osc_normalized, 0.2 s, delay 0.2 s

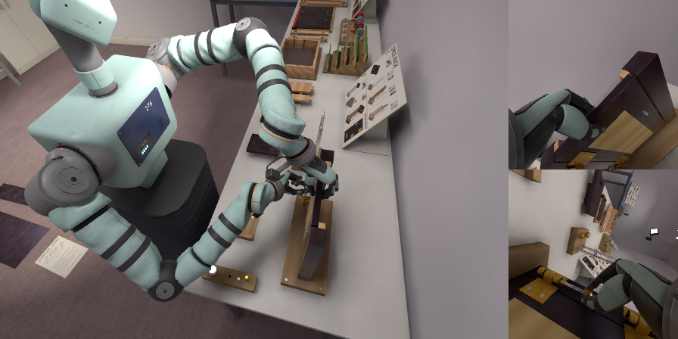R 525 28 165, 84 18 -51, -20 98 0, 3, tips 13 28 104, 14 49 105, 5 38 53. L 554 -69 295, -2 -1 -100, -100 1 2, 10, tips 13 -31 104, 18 -54 105, 4 -54 105. Base. Camera 516 -396 795, -20 58 -79, 96 26 -6

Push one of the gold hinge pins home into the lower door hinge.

[-0.005, -0.003, -0.052, 0.000, 0.000, 0.000, 1.00, 0.000, 0.000, 0.000, 0.000, 0.000, 0.000, 0.000, 0.000, 0.000, 0.000, 0.000, 0.000, 0.000, 0.000, 0.000, 1.00, 0.000, 0.000, 0.000, 0.000, 0.000, 0.000, 0.000, 0.000, 0.000, 0.000, 0.000, 0.000]
